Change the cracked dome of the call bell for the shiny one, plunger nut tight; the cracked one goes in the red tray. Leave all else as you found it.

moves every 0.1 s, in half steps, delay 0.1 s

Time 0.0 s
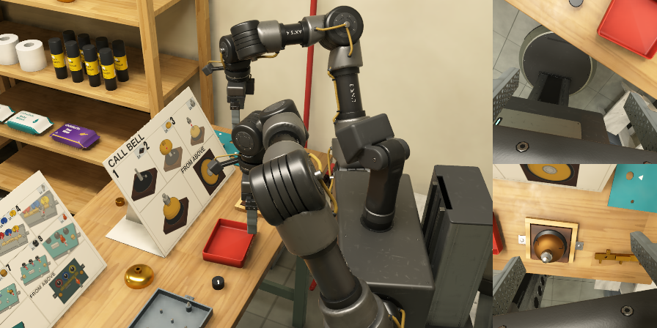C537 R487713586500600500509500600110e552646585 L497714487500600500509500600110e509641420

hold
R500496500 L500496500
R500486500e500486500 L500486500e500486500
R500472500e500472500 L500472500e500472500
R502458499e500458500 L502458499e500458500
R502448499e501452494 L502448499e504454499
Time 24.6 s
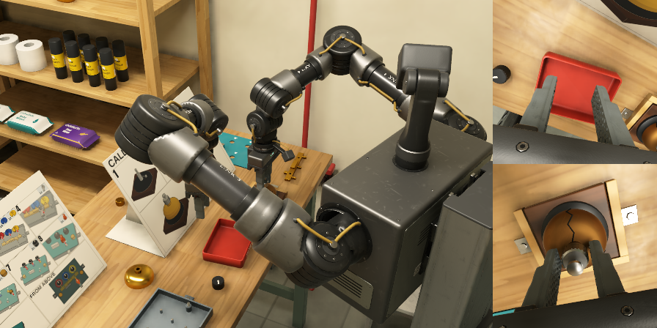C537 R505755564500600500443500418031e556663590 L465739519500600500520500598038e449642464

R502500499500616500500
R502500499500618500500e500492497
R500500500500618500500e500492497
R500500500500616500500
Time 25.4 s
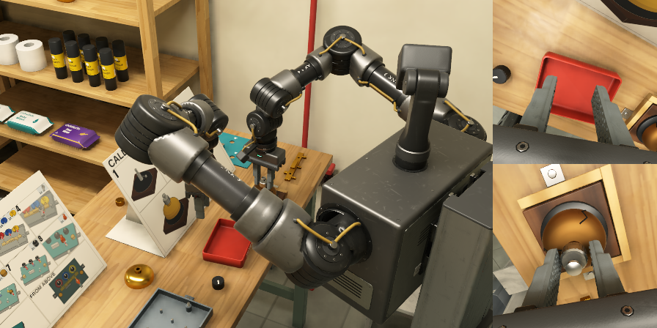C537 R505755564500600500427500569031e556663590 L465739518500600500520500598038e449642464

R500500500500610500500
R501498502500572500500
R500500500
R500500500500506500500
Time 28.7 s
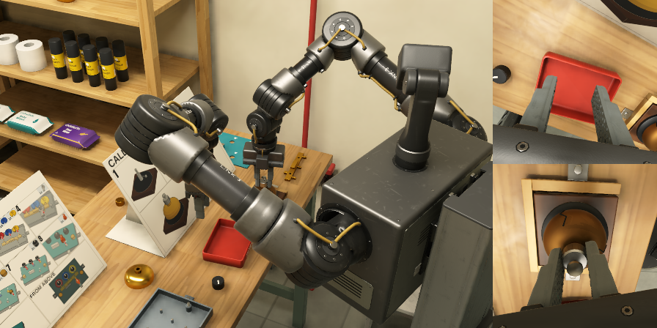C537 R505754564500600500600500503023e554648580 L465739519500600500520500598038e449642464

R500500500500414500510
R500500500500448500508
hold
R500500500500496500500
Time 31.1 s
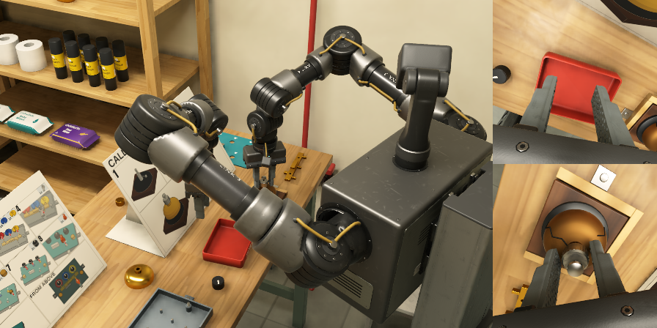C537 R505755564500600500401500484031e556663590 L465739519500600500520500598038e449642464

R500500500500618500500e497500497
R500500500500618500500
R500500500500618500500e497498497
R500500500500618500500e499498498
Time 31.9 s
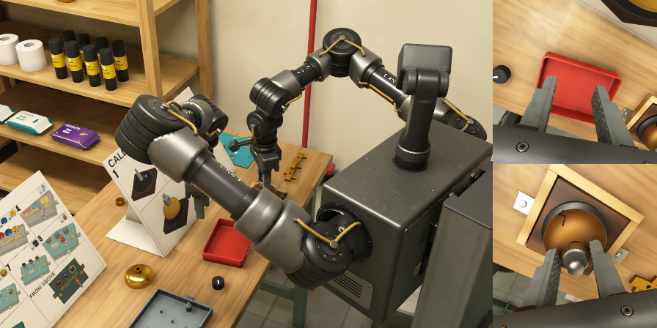C537 R505755564500600501472500596031e556665591 L465739519500600500520500598038e449642464

R500500500498500501469
hold
hold
hold
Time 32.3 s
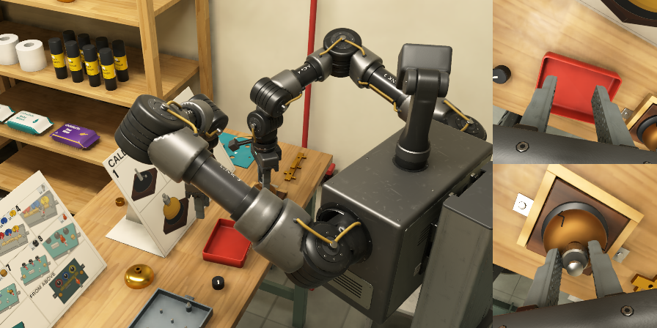C537 R505755564499600500472500596024e556665591 L465739518500600500520500598038e449642464

hold
hold
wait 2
R500500500500454500500e498482491
R500500500502408499500
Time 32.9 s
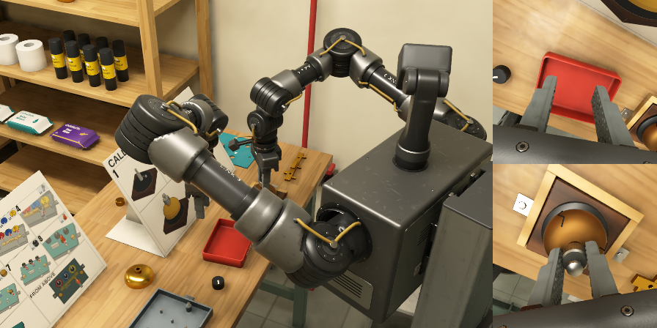C537 R505755564500600500463500593024e556664591 L465739518500600500520500598038e449642464

R500500500502382499500
R500500500500378500500
R500500500500380500500
R500500500500380500500e496474485
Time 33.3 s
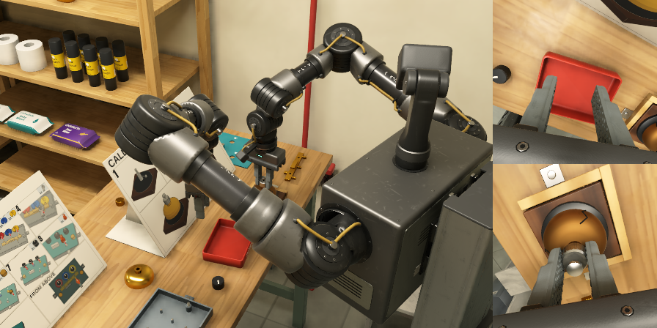C537 R505755564500600500407500536024e556660589 L465739518500600500520500598038e449642464

R500500500500380500500
R500500500500380500500
R500500500500380500500
R500500500500378500500e496476483
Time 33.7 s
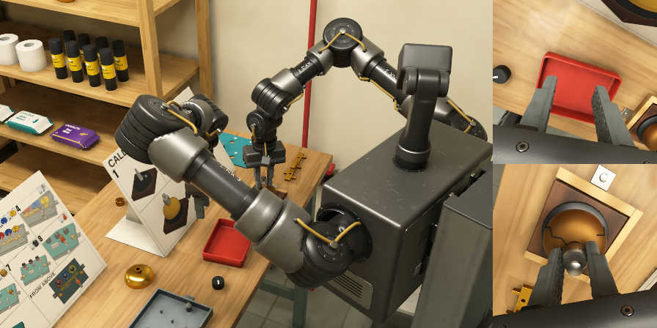C537 R505754564500600500406500465024e555656586 L465739518500600500520500598038e449642464

R500500500500378500500
R500500500501378502500
R500500500500378500500e496474480
R500500500500380500500e497482487
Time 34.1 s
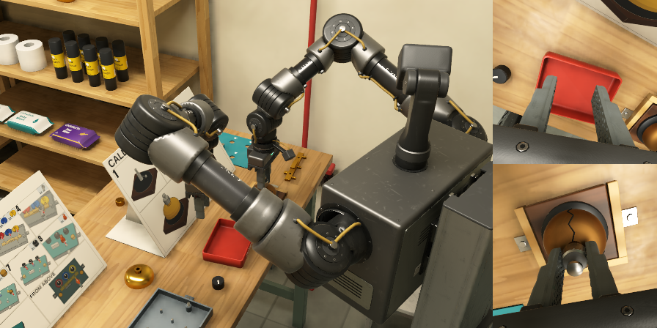C537 R505754564500600500474500404024e554650582 L465739518500600500520500598038e449642464

R500500500500380500500
R500500500500378500500e501500502
R500500500500378500500e503502503
R500500500500380500500
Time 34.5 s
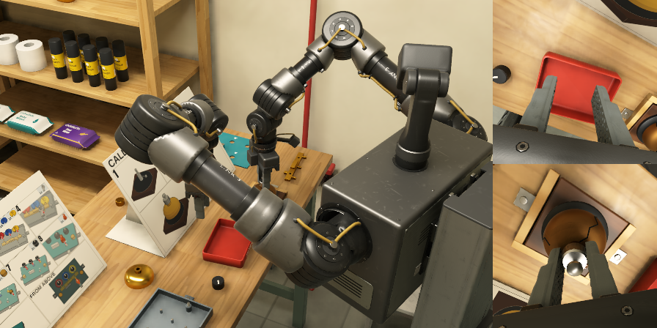C537 R505754564500600500554500416024e554649581 L465739518500600500520500598038e449642464

R500500500500380500500e501500502
R500500500500378500500
R500500500500378500500e502504506
R500500500500382500500
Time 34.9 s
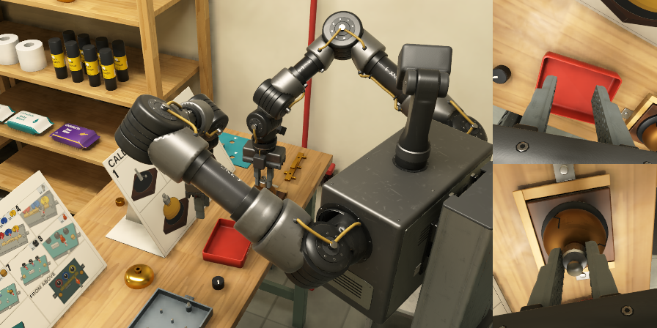C537 R505754564500600500596500473024e554649581 L465739518500600500520500598038e449642464

R500500500500396500500
R500500500500414500510
R500500500500446500507
hold
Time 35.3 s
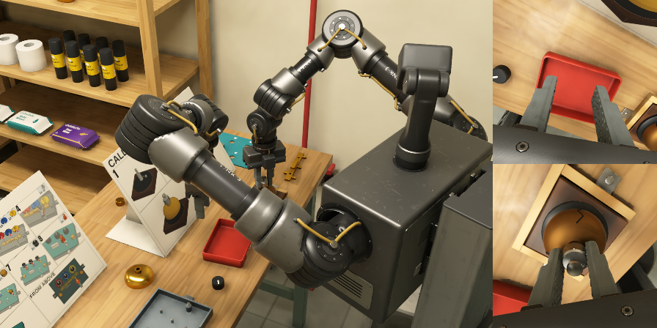C537 R505754564500600500591500541025e554647579 L465739518500600500520500598038e449642464

hold
R501498502500508500500
R500498500500546500500
R500500500500586500500
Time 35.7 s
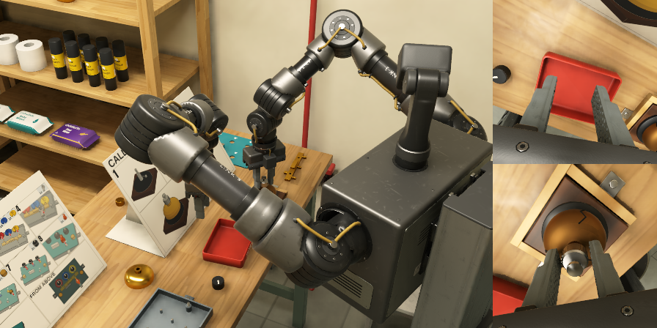C537 R505754564500600500592500539031e554647579 L465739518500600500520500598038e449642464

R500502500500612500500
R500500500500616500500
R500500500500618500500
R500498500500616500500e504518515
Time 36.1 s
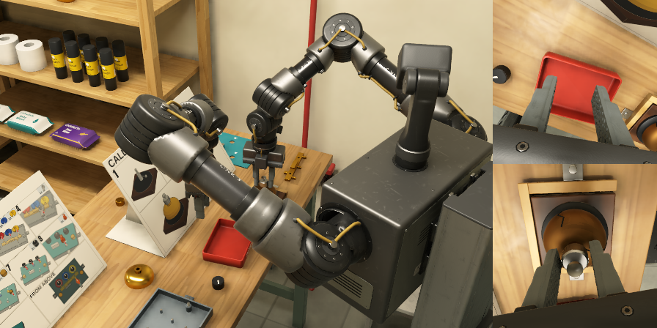C537 R505754564500600500594500466031e555651583 L465739519500600500520500598038e449642464

R502500499500616500500
R500500500500618500500
R500500500500618500500
R500500500500618500500
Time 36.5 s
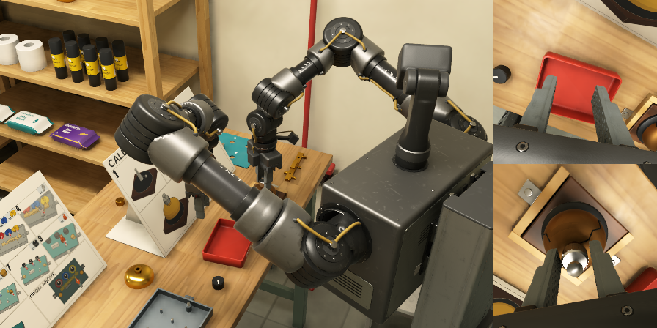C537 R505754564500600500540500408031e555655586 L465739518500600500520500598038e449642464

R502500499500616500500e502516509
R500500500500616500500
R500500500500616500500
R499500498500618500500
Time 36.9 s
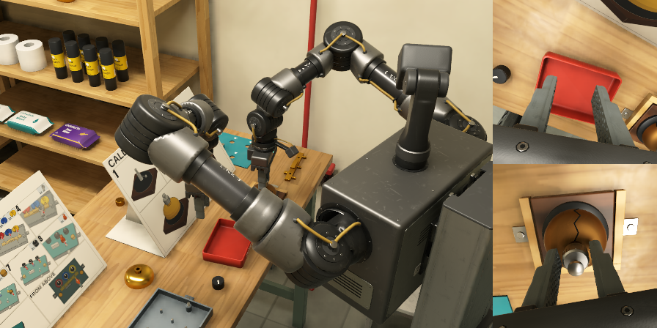C537 R505754564500600500462500407031e556659589 L465739518500600500520500598038e449642464

R500500500500618500500
R500500500500618500500e496504498
R500500500500616500500
R502500499500616500500e499498498
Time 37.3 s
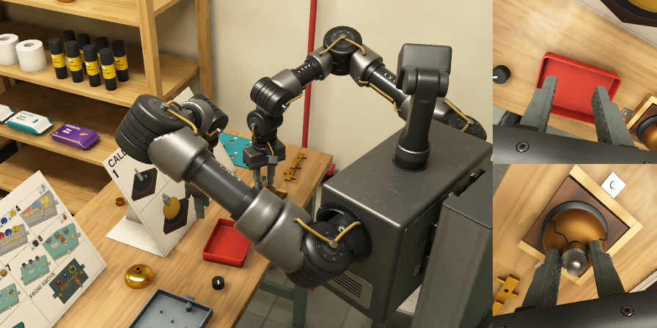C537 R505754564500600500407499464031e556663590 L465739519500600500520500598038e449642464

R502500499500616500500e499494496
R500500500500618500500
R500500500499616498500e499498498
R500500500499616498500e499496498
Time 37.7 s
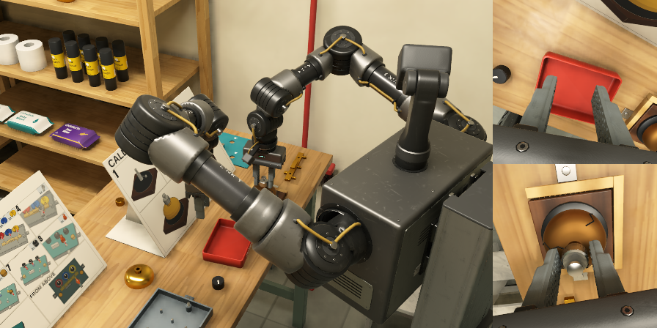C537 R505754564500600500414500551031e556663590 L465739518500600500520500598038e449642464

R500498500500616500500
R500500500500618500500e499500498
R500500500500618500500
R500500500500618500500e500508503
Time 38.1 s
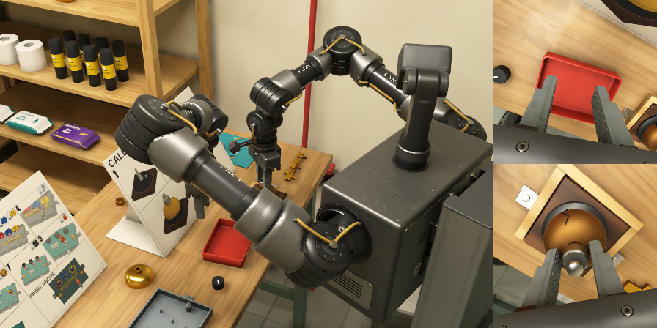C537 R505754564500600500477500597031e556663590 L465739518500600500520500598038e449642464

R502500499500618500500e501502502
R501500502500610500500e502494499
R502498499500572500500
hold
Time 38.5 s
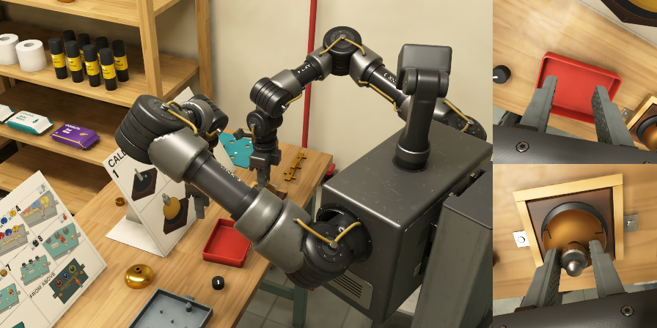C537 R505754564500600500542500591031e556663590 L465739518500600500520500598038e449642464

R500500500
R500500500500500500469
R500500500
hold
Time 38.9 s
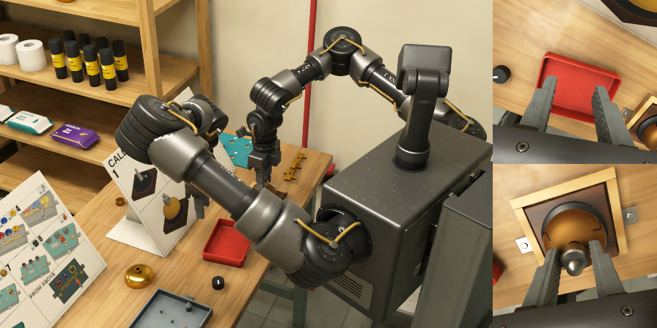C537 R505754564500600500548500588024e556664590 L465739519500600500520500598038e449642464

R500500500
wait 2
R500500500500454500500
R500500500500408500500e499480493
R500500500500382500500
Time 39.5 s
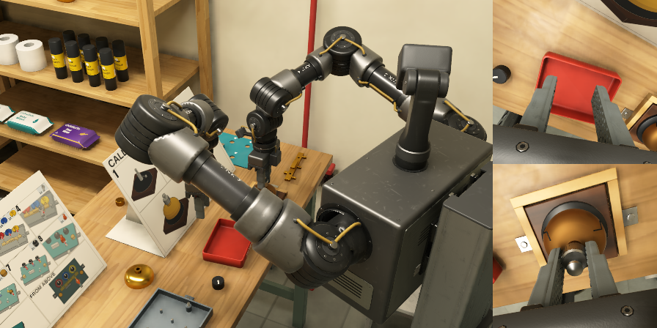C537 R505754564500600500531500595023e556662590 L465739518500600500520500598038e449642464

R500500500500382500500
R500500500500380500500e501474489
R500500500500382500500
R500500500500380500500
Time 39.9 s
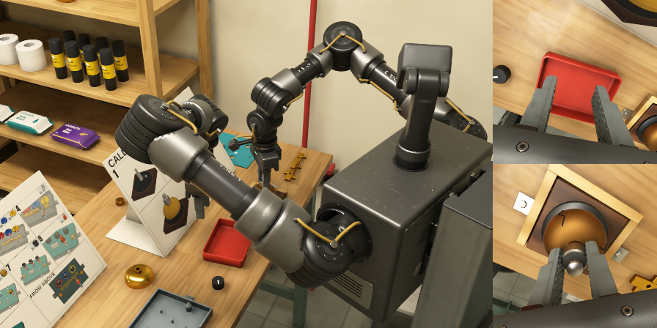C537 R505754564500600500451500587023e555657587 L465739518500600500520500598038e449642464

R500500500500380500500e497476484
R500500500500380500500
R500500500500380500500
R500500500500380500500
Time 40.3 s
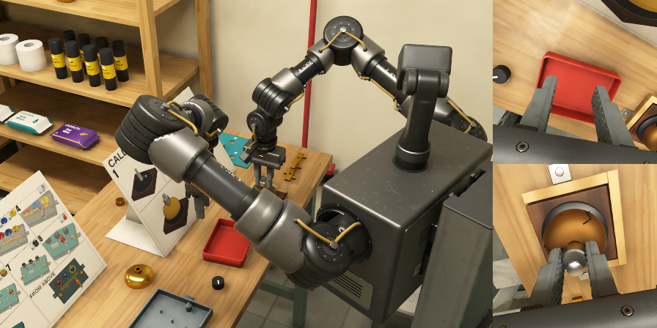C537 R505754564500600500403500524023e555653584 L465739518500600500520500598038e449642464

R500500500500380500500e495474481
R500500500500380500500
R500500500500380500500e497488490
R500500500500380500500
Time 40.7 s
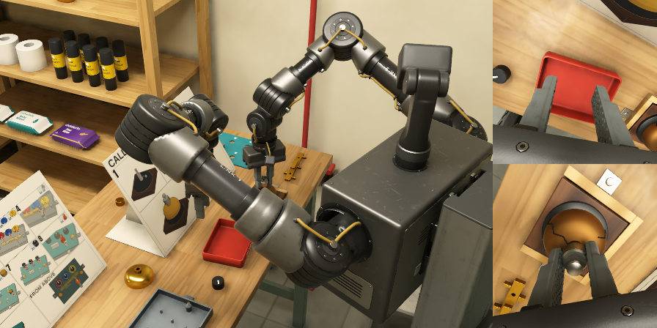C537 R505754564500600500417500445023e554649581 L465739518500600500520500598038e449642464

R500500500500382500500e503502503
R500500500500382500500
R500500500500382500500e502506506
R500500500500380500500
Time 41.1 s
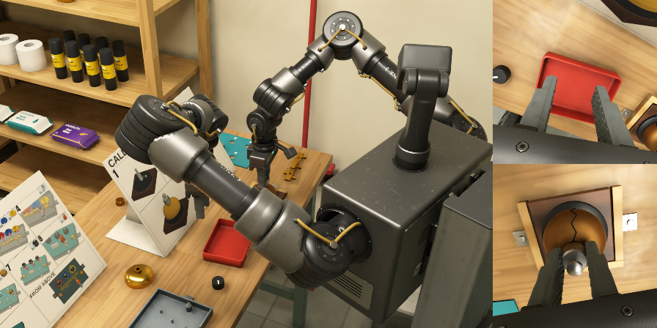C537 R505754564500600500483500401023e554649581 L465739518500600500520500598038e449642464

R500500500500380500500e500504503
R500500500500380500500
R500500500500380500500e503502503
R500500500500380500500
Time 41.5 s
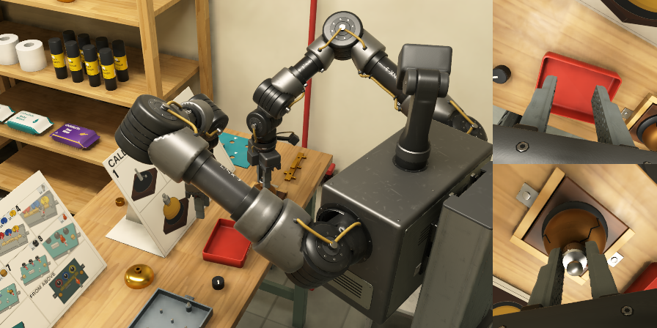C537 R505754564500600500561500421023e554649581 L465739518500600500520500598038e449642464

R500500500500380500500e501498502
R500500500500380500500e501502504
R500500500500380500500
R500500500500380500500
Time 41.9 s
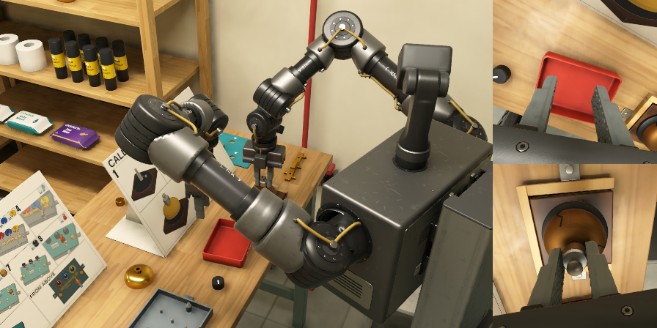C537 R505754564500600500600500491023e554648581 L465739518500600500520500598038e449642464

R500500500500388500500
R500498500500426500500
R500494500
R500486500500494500500
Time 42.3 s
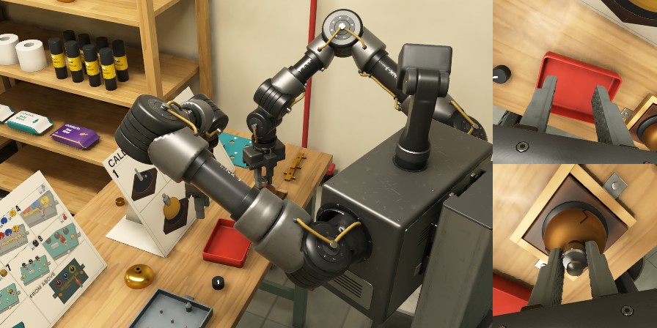C537 R505754564500600500586500551023e554646578 L465739518500600500520500598038e449642464

R500482500
R502486499
R502494499
hold
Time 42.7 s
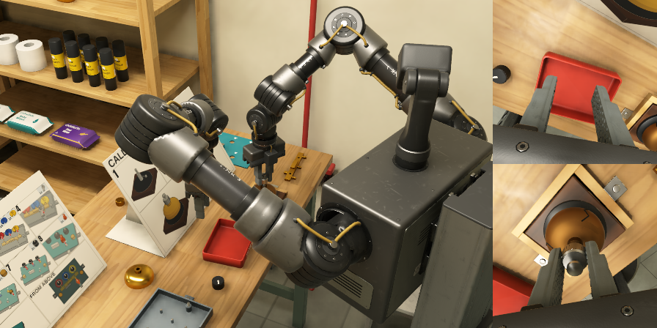C537 R505751564500600500585500552023e555644578 L465739518500600500520500598038e449642464

hold
R507478505500512500500 L517500517500500500497
R514458511500522500500 L532500536
R541454534500528500500 L553502558
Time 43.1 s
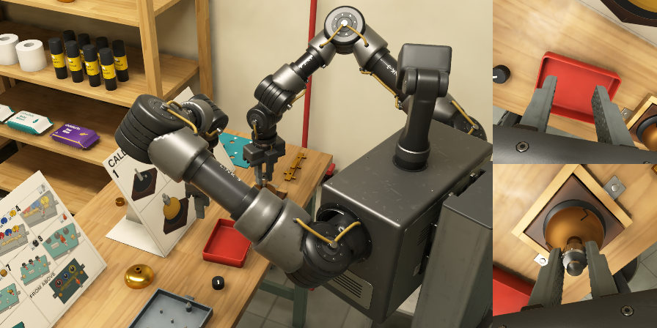C537 R505749564500600500588500548023e557642579 L467739520500600500520499598035e451642468

R568466555500528500500 L567502572
R587478571498528501500 L574504581
R593484576500528500500e597500568 L574502584e563504583
R595486578499530498500e605514572 L573502583
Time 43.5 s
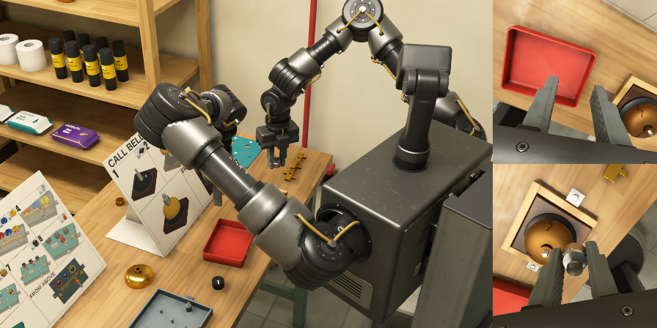C537 R519742575499600500595501530023e574638590 L479739535500600500520500598035e460643484

R596486576499530498500e607518565 L572502581
R595488578500528500500e609522558 L572504578500500500500
R592488575502528499500e606524548 L572504578
R580490563502528499500e590526537 L569508575
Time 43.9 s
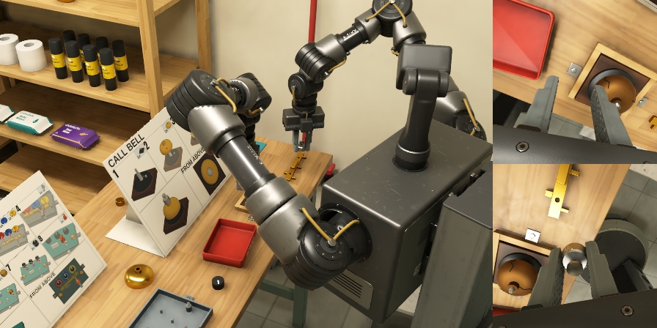C537 R537740591499600500599501510023e596643602 L493740551500600499520501598035e475646499

R562492550502526499500e572528529 L561514569
R534494529502518499500e541522518 L542526548
Re514510507 L522534526
R497498500 L506524511
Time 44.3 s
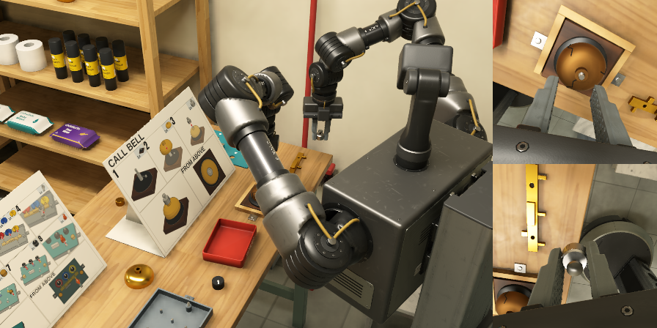C537 R549739600499600500600501495023e606647606 L505744563500600499520501598035e485651508

L501510502
hold
hold
hold
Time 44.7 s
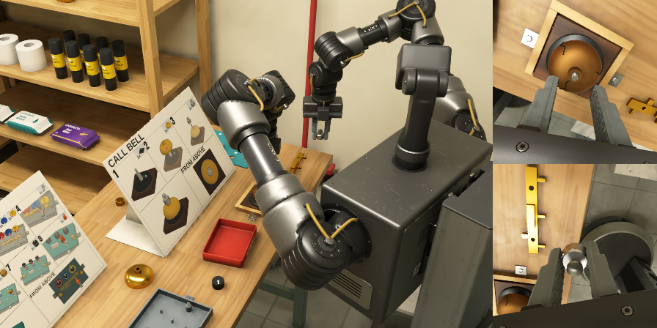C537 R548738600500600500600500495023e605647606 L505746564500600500520500598035e485652509

hold
L497518500
L499536498
L500548500
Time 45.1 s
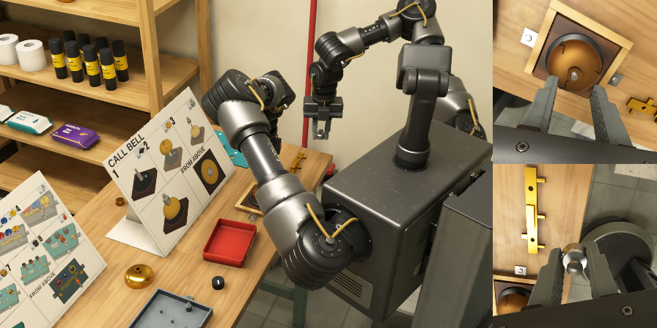C537 R548738600500600500600500495023e605647606 L505747564500600500520500598035e485653509

L500546500
L500532500
L502516499
L500506497
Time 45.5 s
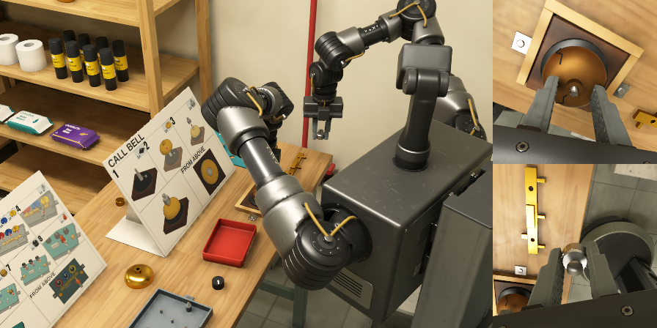C537 R548739600500600500600500495023e605647606 L505756564500600500520500598035e484659511

hold
hold
L498500501500500500465
hold
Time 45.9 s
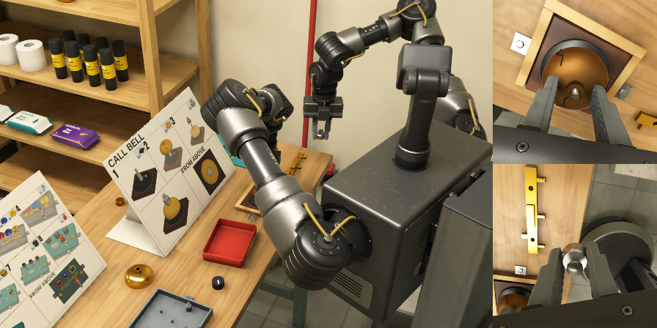C537 R548739600500600500600500495023e605647606 L505756564500600500520500598035e484659511

hold
hold
hold
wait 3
L502488499
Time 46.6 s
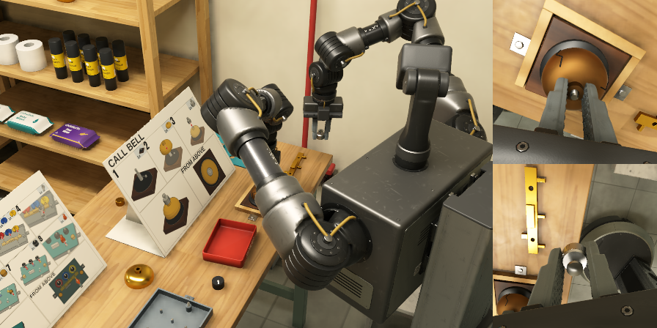C537 R548738600500600500600500495023e605647606 L505757564500600500520500598017e484659511

L502474499
L499454498
L496442493
L487444475
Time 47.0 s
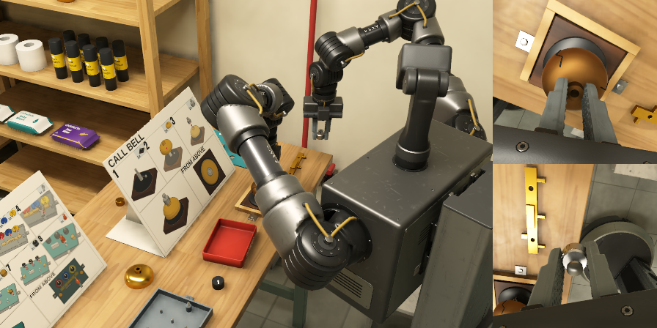C537 R548739600500600500600500495023e605647606 L505751564500600500520500598017e485656510

L475458451
L460478426
L453494411
L450504404
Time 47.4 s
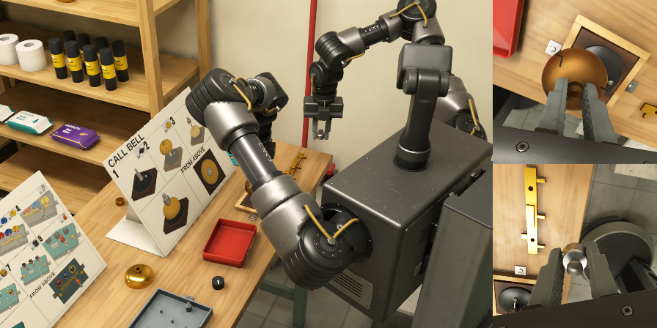C537 R548739600500600500600500495023e605647606 L498744551500600500520500598017e474647499

L449506402
L450508404
L451508403
L452512407
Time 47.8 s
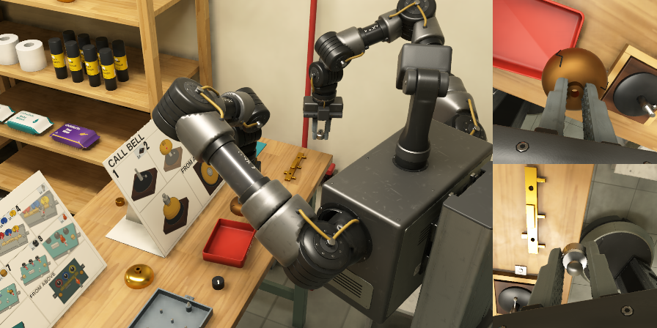C537 R548739600500600500600500495023e605647606 L488745532500600500520500598017e459646485

L457516416
L469528440
L483534467
L494526487
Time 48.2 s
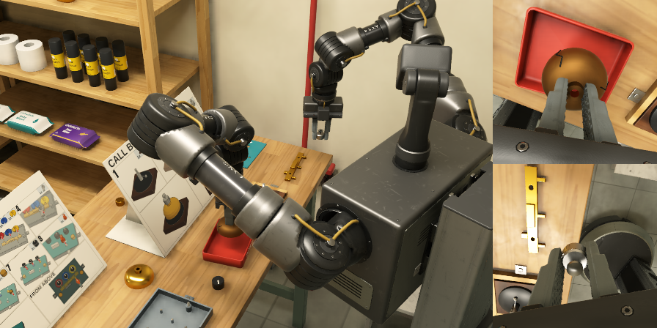C537 R548738600500600500600500495023e605647606 L482750519500600500520500598017e452647476

L499510498
hold
hold
hold
